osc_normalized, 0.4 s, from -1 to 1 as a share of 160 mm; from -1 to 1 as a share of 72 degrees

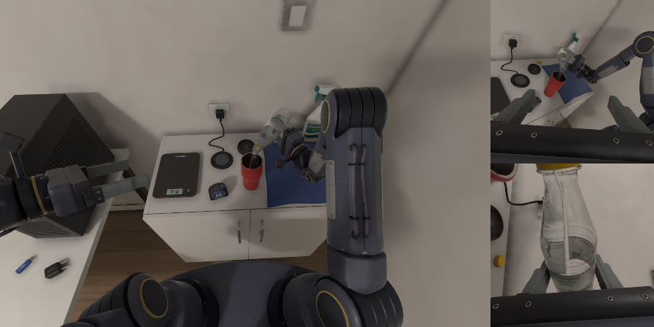R 613 -138 198, 86 50 3, -6 5 100, 60. L 293 209 399, 54 -75 -38, -62 -66 43, 110. Camera 46 -3 746, 60 -3 -80, -5 -100 0

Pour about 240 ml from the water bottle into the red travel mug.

[0.001, 0.001, 0.014, -0.016, -0.014, 0.000, 0.09, 0.000, 0.000, 0.000, 0.000, 0.000, 0.000, -1.00]
